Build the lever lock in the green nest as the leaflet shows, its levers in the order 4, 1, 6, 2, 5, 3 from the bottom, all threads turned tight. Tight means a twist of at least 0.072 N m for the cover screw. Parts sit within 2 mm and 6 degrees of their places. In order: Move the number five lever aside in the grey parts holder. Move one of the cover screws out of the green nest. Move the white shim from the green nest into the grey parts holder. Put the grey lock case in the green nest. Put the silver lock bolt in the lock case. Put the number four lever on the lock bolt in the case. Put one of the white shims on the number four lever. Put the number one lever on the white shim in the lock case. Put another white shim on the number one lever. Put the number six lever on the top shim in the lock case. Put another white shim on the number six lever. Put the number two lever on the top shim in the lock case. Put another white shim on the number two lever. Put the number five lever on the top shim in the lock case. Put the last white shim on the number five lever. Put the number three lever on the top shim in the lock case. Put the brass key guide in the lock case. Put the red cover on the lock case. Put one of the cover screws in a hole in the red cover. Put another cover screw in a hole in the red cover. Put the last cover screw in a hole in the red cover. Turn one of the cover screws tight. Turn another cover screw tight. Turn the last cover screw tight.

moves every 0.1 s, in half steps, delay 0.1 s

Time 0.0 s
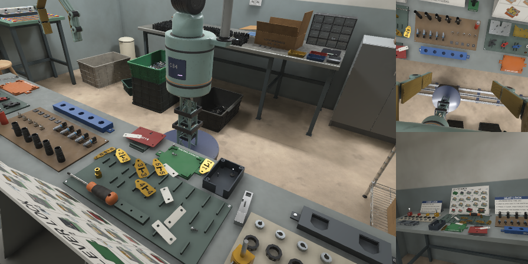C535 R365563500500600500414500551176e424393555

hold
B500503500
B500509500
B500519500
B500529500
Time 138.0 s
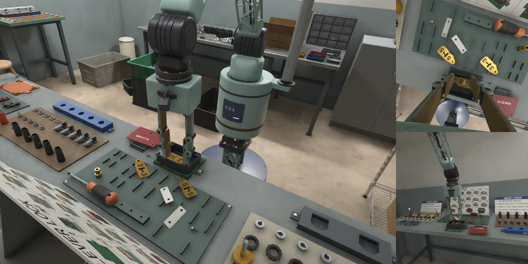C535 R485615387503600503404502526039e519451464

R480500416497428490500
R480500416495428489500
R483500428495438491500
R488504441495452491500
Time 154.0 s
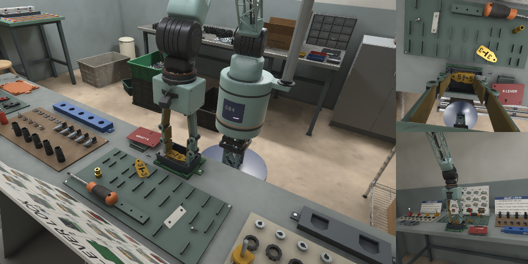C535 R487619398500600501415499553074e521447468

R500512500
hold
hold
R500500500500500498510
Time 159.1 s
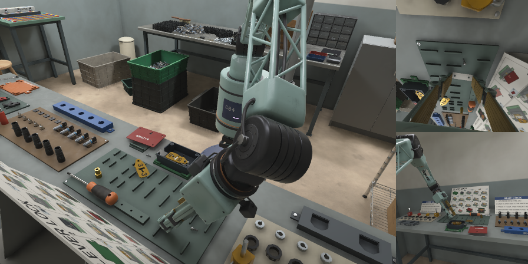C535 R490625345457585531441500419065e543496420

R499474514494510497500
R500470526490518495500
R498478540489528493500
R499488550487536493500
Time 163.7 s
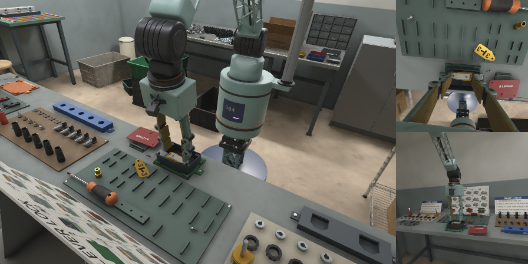C535 R484615395506599516419496559060e517454461

R405494465501550530460
R418502470500542526468
R442508478498528522500
R467512489498516516500
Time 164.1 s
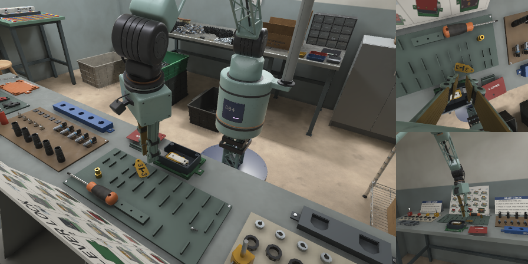C535 R463614388494598518449482584011e512461456

R484518494499508510500
R492522497
R496520500
R500512500
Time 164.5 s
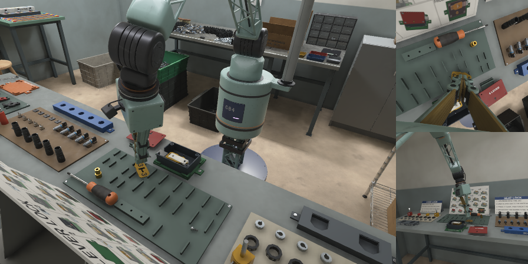C535 R460618386489598518454479587000e511463454

hold
R500500500
hold
R500502500
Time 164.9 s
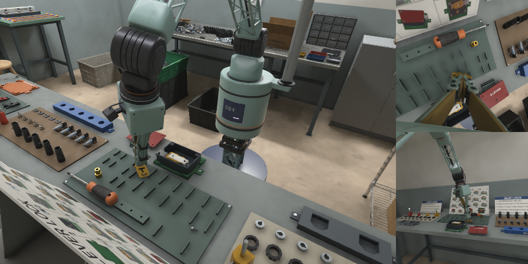C535 R460619386489598518454479586000e511463454

hold
hold
R500512502496500502500
R502522502494498501500
R502524502
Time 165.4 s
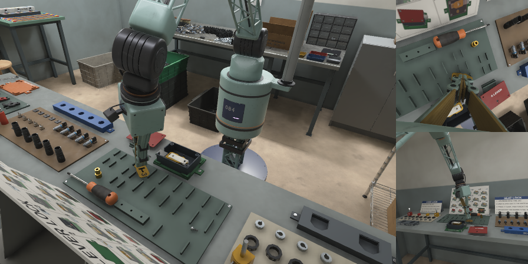C535 R460621387488598516454480587000e511463454

R500518500
R500516500498500500500
R500514502
R495508508497500494500
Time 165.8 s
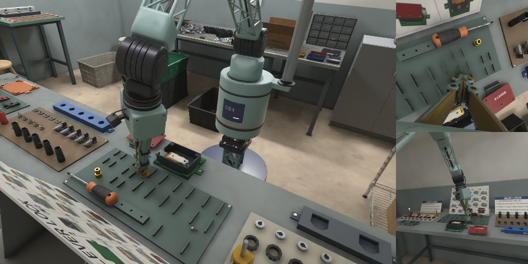C535 R460625387488598514454482587000e510464454

R491504511493500487500
R489504515483500484500
R489504515475498484500
R486504519481500488500
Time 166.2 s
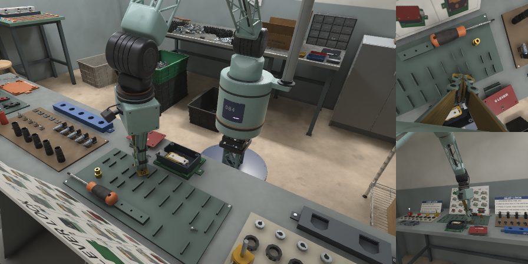C535 R458625389497600504452495587000e505460460

R486504517
hold
R497504506
hold
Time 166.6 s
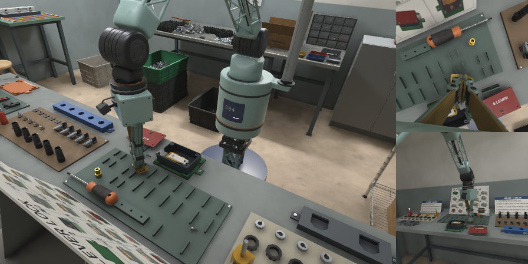C535 R457624391500600500452500588000e503459464

hold
hold
R500490500
R500476500500498500500
R500468500500496500500
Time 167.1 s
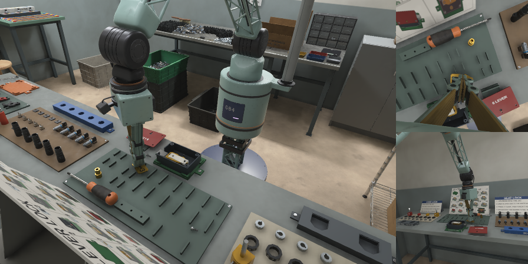C535 R457622391500600500452500588000e503458465

R498468500500490500540
R498474498500478500540
R500480500500464500540
R500490500500444500540
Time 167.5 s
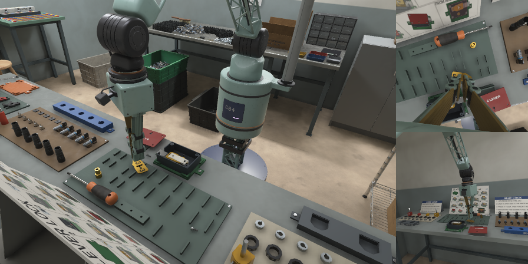C535 R456617391500600500438500579019e505455467

R498496500500430500540
R498500500500424500540
R498500500500424500532
R498500500500424500500
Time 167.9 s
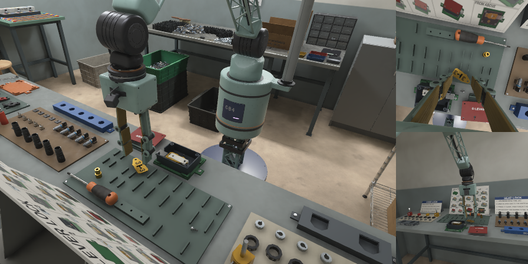C535 R456616391500600500406500534077e505455467

R498500498500424500500
R500500498500422500500
R500500500500424502500
R498500502500424502500
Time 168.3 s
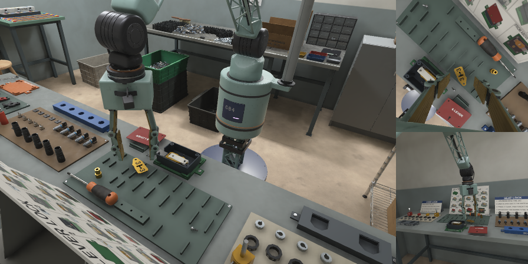C535 R456616391500600499403500477080e505455467

R498500500500424500500
R498500500502424500500
R500500500502424500500
R500500500500424500500
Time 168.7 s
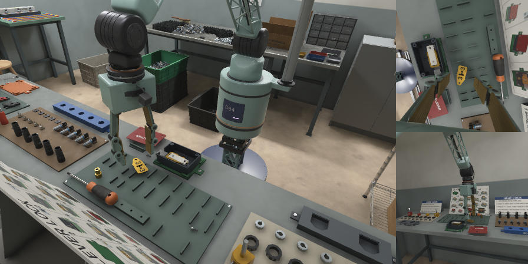C535 R456616391500600500431500428080e504455467

R498500500500424500500
R498500500500424500500
R498502500500422500500
R498500500500424500500
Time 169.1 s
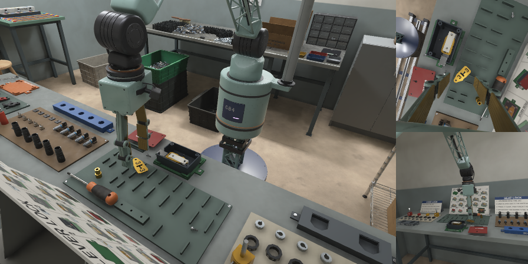C535 R455616391500600500482500402080e504455467

R500500500500424500500
R500500500500428500500
R498502500500436500500
R498506500500454500500
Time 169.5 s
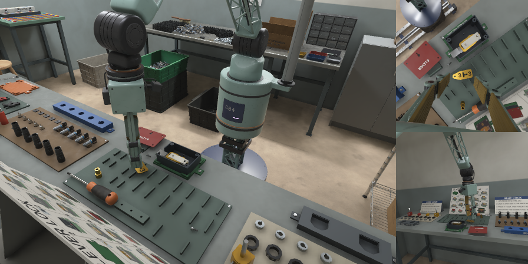C535 R455616391500600500535500406080e504455467

R500510500500472500500
R500516500500486500500
R500518500
R500512500
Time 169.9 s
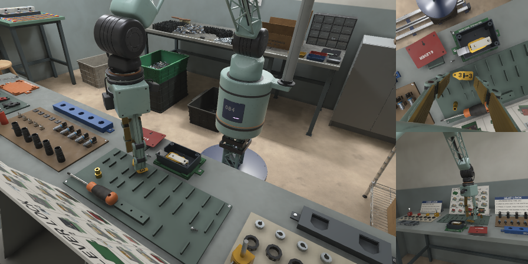C535 R455619391500600500548500412080e503457466

hold
hold
R500500500
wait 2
R498510496500492500500
